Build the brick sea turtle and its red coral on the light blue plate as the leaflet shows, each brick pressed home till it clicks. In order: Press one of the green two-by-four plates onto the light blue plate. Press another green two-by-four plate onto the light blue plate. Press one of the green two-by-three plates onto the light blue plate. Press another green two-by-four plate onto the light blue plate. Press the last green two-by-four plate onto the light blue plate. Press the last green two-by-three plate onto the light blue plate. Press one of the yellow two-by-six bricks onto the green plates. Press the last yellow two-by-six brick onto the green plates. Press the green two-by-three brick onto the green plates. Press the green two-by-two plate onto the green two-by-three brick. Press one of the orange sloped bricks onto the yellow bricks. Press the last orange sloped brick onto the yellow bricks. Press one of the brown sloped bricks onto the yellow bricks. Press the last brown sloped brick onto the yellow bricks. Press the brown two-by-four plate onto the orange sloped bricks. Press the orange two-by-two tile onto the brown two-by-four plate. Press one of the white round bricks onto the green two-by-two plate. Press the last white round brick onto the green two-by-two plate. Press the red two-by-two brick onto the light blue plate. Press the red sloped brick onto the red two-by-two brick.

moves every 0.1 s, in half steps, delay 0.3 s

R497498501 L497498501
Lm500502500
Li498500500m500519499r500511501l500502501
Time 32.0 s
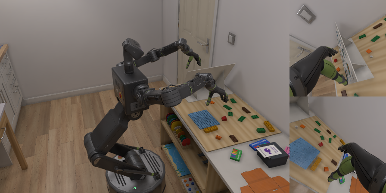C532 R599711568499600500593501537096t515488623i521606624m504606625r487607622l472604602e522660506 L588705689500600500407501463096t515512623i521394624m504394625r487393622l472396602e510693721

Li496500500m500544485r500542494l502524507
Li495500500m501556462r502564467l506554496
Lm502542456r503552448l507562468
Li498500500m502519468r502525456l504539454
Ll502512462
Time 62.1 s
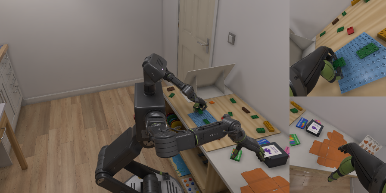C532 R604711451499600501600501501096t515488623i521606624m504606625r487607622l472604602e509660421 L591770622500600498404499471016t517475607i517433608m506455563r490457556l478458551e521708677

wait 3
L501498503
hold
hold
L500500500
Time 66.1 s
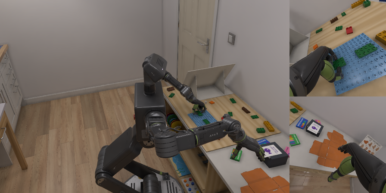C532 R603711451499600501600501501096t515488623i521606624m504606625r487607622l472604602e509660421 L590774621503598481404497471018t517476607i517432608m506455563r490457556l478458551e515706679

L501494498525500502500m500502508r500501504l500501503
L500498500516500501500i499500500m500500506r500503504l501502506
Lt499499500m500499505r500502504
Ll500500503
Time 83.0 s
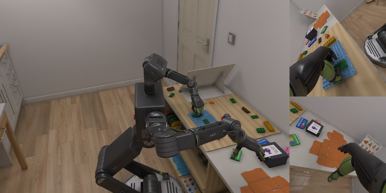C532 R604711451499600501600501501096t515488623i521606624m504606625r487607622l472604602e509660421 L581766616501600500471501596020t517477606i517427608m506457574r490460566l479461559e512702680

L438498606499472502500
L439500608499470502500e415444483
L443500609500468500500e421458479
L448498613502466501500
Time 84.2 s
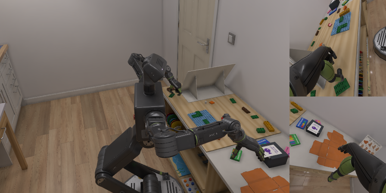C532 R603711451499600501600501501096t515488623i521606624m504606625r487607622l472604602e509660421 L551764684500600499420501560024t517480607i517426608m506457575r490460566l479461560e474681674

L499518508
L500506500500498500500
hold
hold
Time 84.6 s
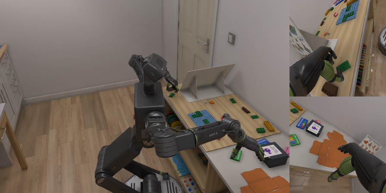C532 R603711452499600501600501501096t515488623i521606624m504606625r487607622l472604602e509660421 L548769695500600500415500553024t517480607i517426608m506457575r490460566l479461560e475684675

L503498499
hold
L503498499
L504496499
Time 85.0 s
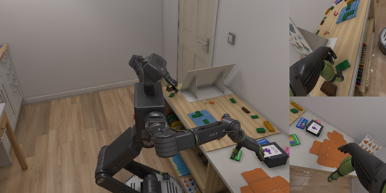C532 R603711451499600501600501501096t515488623i521606624m504606625r487607622l472604602e509660421 L548769695500600499415500552024t517480607i517426608m506457575r490460566l479461560e475684675

hold
L503498499
hold
hold
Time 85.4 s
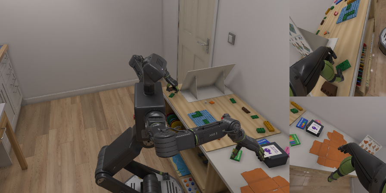C532 R603711451499600501600501501096t515488623i521606624m504606625r487607622l472604602e509660421 L549769695500600500415500552024t517480607i517426608m506457575r490460566l479461560e476684675

L498514499
L496528501
L496532501
L498530499502502501500e501518503
L498522499e497518501
L500514500e499516502
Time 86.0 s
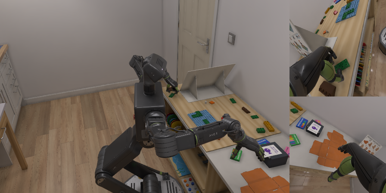C532 R603711451499600501600501501096t515488623i521606624m504606625r487607622l472604602e509660421 L548773696500600499415500552024t517480607i517426608m506457575r490460566l479461560e477686676

L500508500
hold
hold
hold
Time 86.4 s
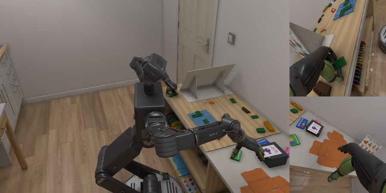C532 R603711451499600501600501501096t515488623i521606624m504606625r487607622l472604602e509660421 L547777696500600500415500553024t517480607i517426608m506457575r490460566l479461560e477689676

hold
hold
L499500497
hold
Li499500501
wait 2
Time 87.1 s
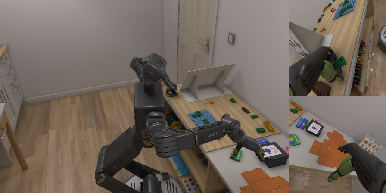C532 R603711451499600501600501501096t515488623i521606624m504606625r487607622l472604602e509660421 L547777695500600500415500553024t517480607i516426607m506457575r490460566l479461560e476689676

Lt500495500i500505500
hold
Li501505500
Lt501497500i501505500
Li500505500
Lt500502500i500501500r500500499
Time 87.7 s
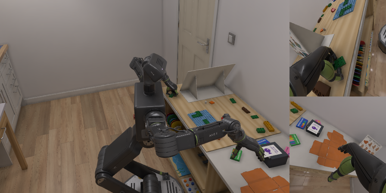C532 R603711451499600501600501501096t515488623i521606624m504606625r487607622l472604602e509660421 L547777695500600500415500553016t517475607i517431607m506457575r490460566l479461560e476689676

Lt499499499i500502499m500500498r500499498l500500498
Lt500496498i501504498m500500497r500500497
Lt500495498m500500497r500500497l501500497
Lt500494498i501506498m500500497r500500497
Li501507498m500500497r500500497l501499497
Lm500500497r500500497
Lm500500497r500500497l500500498
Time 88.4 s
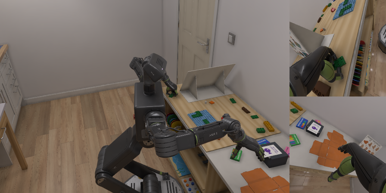C532 R603711451499600501600501501096t515488623i521606624m504606625r487607622l472604602e509660421 L547777696500600500415500553016t517475606i517433607m506456572r490460563l479461557e476689676

L503484497m500500497r500500497l500500498
L505452493
L512432472500504500500m500500497r500499498l500499498
L522430436500512500500
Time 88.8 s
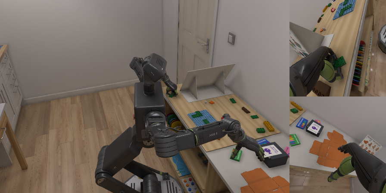C532 R603711451499600501600501501096t515488623i521606624m504606625r487607622l472604602e509660421 L547777695500600500415500553015t517475607i517433608m506456568r491460560l479460555e476689676

L535446404500518500500
L543470388499522502500m500499498r499499498l500499499
L547488383497524501500
L547498383497526501500
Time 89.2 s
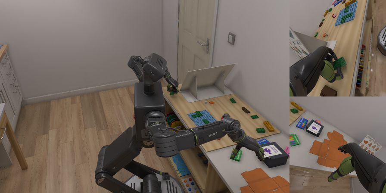C532 R603711451499600500600501501096t515488623i521606624m504606625r487607622l472604602e509660421 L550764686500600501418500558015t517475607i517433608m507456565r491459558l479460552e472683674

L547500383500526500500
L547500383500528500500r500498499l500499499
L545498382498530499500
L544498384497528501500
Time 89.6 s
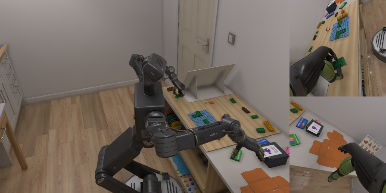C532 R603711451499600501600501501096t515488623i521606624m504606625r487607622l472604602e509660421 L560762662499600500430499572016t517475607i517433608m507455563r490458556l478459552e479683676

L544500384499528502500
L545500382500528500500
L543500382500526500500
L542498383500524500500
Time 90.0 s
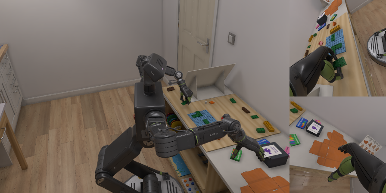C532 R603711451499600501600501501096t515488623i521606624m504606625r487607622l472604602e509660421 L569762636498600500447499585016t517475607i517433608m507455563r490457555l478458551e495690680

L542506390500522500500
L535522404500518500500
L524536432498512499500
L512540466498506499500
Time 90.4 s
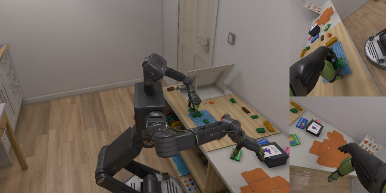C532 R603711451499600501600501501096t515488623i521606624m504606625r487607622l472604602e509660421 L578762611498600501464498593016t517475607i517433608m507455563r490457555l478458551e517704679

L504530489
L499512497501502498500
hold
hold
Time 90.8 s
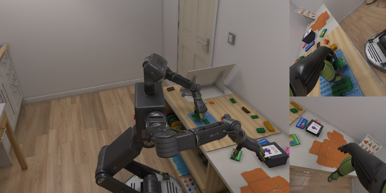C532 R604711451499600501600501501096t515488623i521606624m504606625r487607622l472604602e509660421 L583770599498600501472499596016t517475607i517433608m507455563r490457555l478458551e527711675

L499498502
hold
hold
hold
hold
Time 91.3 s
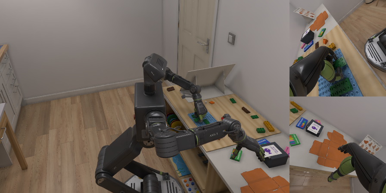C532 R604711451499600501600501501096t515488623i521606624m504606625r487607622l472604602e509660421 L583770599499600501472498596016t517475607i517433608m507455563r490457555l478458551e527711675

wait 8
L497498501
hold
hold
hold
L501504503499496515500e514498496
L501508503497494527500
L503510503497496520500
L504512501499500508500
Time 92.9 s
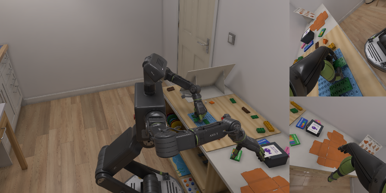C532 R603711451499600501600501501096t515488623i521606624m504606625r487607622l472604602e509660421 L582771599495600501471498596016t517475607i517433608m507455563r490457555l478458551e528711675

L504510501
L502506501500500500500
L499504502
hold
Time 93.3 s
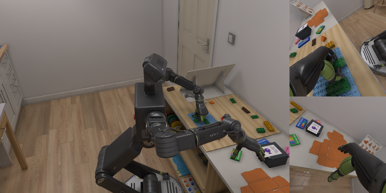C532 R604711451499600501600501501096t515488623i521606624m504606625r487607622l472604602e509660421 L583773599485599500470496595016t517475607i517433608m507455563r490457555l478458551e531713673

hold
hold
hold
L500500500
hold
L499502502
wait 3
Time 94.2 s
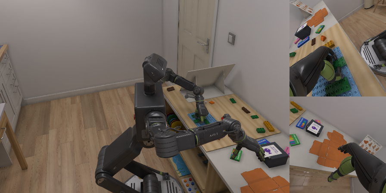C532 R603711451499600501600501501096t515488623i521606624m504606625r487607622l472604602e509660421 L583774599485599500470496595016t517475607i517433608m507455563r490457555l478458551e531713673

hold
L502500501
hold
L502500501
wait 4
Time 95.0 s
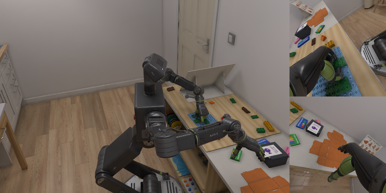C532 R604711451499600501600501501096t515488623i521606624m504606625r487607622l472604602e509660421 L584774599485599500470496595016t517475607i517433608m507455563r490457555l478458551e531713673

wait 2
L500498500t500497499i500504499
L500496500t500499500i500501500
L500494500t500502500i500498500
L498492499t500504500i500496500
L496488501499500491500
L496484501500500483500m500501504r500502504l500502503
L496488501501502479500m500501507l500501503
L496494501500502481500m500502507r500502507l500501503
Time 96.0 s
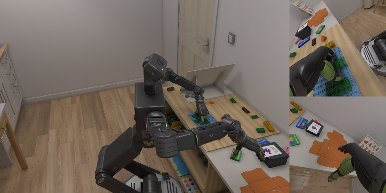C532 R604711451499600501600501501096t515488623i521606624m504606625r487607622l472604602e509660421 L584773599488599500470497595021t517478607i517429608m507455563r490457555l478458551e530712673

L497500501498502487500m500500506r500500504l501502505
L500500500m500500505r500500503l501501503
Lr500500502l500500503
Lr500500502l500500502
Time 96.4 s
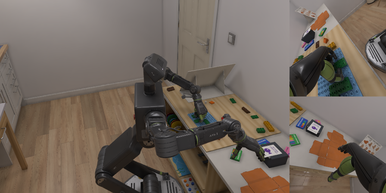C532 R603711451499600501600501501096t515488623i521606624m504606625r487607622l472604602e509660421 L583771599501600499471501596021t517479607i517429608m507457571r490459562l478460555e526711675

Lt500493500i500506500r500501503l501501503
Lt500491499i500503499l501501502
L497498501502500501500t500491497i501508496m500500498r500501500l501500499
Lt501494500i501505500m500499500r500500501l500500501
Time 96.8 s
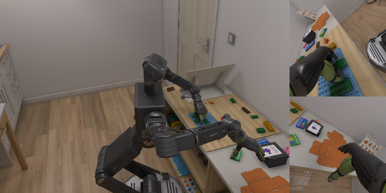C532 R604711451499600501600501501096t515488623i521606624m504606625r487607622l472604602e509660421 L584771599501600499471501596020t517478607i517430608m506457574r490459564l478461558e526711675

Lt500495500m500500501
Lt500498501i500503502l500500501
Lt500501500i500503500
Lt501500500
